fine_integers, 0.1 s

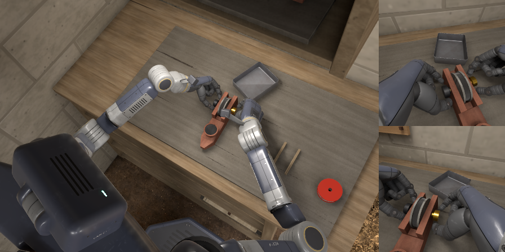R 577 15 60, 5 57 -82, 100 2 7, 20, tips 15 23 124, 16 71 125, 7 44 68, -10 41 60, -21 40 55. L 575 101 60, -10 -57 -82, -99 -3 14, 23, tips 15 -20 125, 15 -74 126, 6 -44 72, -10 -41 64, -22 -40 56. Base. Camera 96 -312 1165, 28 35 -89, 56 -82 -14
57740,1544,5988,-18546,-19350,-6626,1957,1520,2256,12420,1556,7051,12495,666,4375,6848,-958,4121,6050,-2140,4011,5521,57509,10146,6010,18959,-17587,4468,2336,1539,-2028,12462,1502,-7354,12560,611,-4374,7192,-1037,-4066,6371,-2211,-4002,5639,0,0,0

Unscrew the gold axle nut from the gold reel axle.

57811,1591,6055,-18350,-17278,-3279,2066,1533,2213,12422,1556,7187,12494,667,4366,7282,-958,3921,6350,-2088,3948,5809,57361,9987,6059,19052,-19567,7921,2294,1554,-1955,12461,1496,-7329,12556,608,-4303,7404,-1036,-4034,6506,-2111,-3902,5939,6,4,1
